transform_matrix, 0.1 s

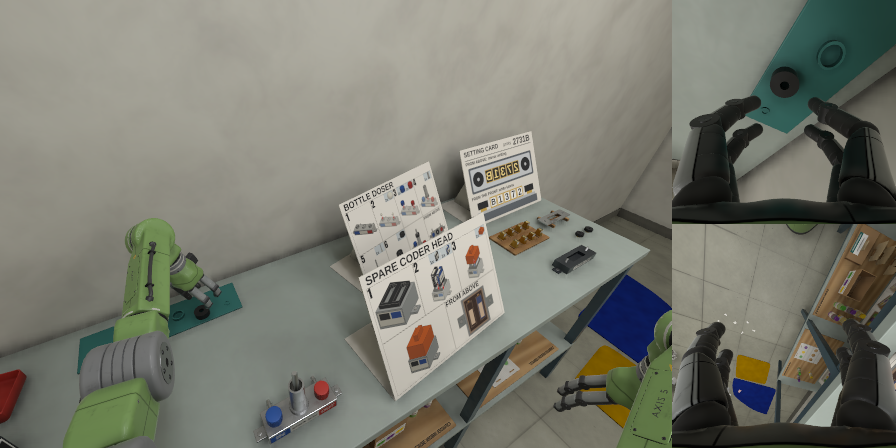R 402 -466 969, 0 0 -100, 57 82 0, 126, tips 18 -74 147, 18 74 147, -18 74 147, -18 -74 147. L 680 413 929, 24 -10 -97, 38 93 0, 52, tips 18 34 147, 18 -34 147, -18 -34 146, -18 34 147. Base. Head 4 36. Camera 122 6 1597, 81 6 -59, 7 -100 0
right matrix: -0.821 0.571 -0.002 0.402 0.571 0.821 0.002 -0.466 0.003 0.001 -1.000 0.969; gripper: 0.126; thumb: 0.018 -0.074 0.147; index: 0.018 0.074 0.147; middle: -0.018 0.074 0.147; ring: -0.018 -0.074 0.147
left matrix: -0.894 0.378 0.240 0.680 0.364 0.926 -0.099 0.413 -0.259 -0.001 -0.966 0.929; gripper: 0.052; thumb: 0.018 0.034 0.147; index: 0.018 -0.034 0.147; middle: -0.018 -0.034 0.146; ring: -0.018 0.034 0.147
base: 0.000 0.000 0.000
head: 0.069 0.629

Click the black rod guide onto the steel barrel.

right matrix: -0.821 0.572 -0.002 0.402 0.572 0.821 0.003 -0.466 0.003 0.001 -1.000 0.970
left matrix: -0.894 0.378 0.239 0.680 0.364 0.926 -0.099 0.412 -0.259 -0.002 -0.966 0.920; gripper: 0.048; thumb: 0.018 0.032 0.147; index: 0.018 -0.031 0.147; middle: -0.018 -0.032 0.146; ring: -0.018 0.032 0.147
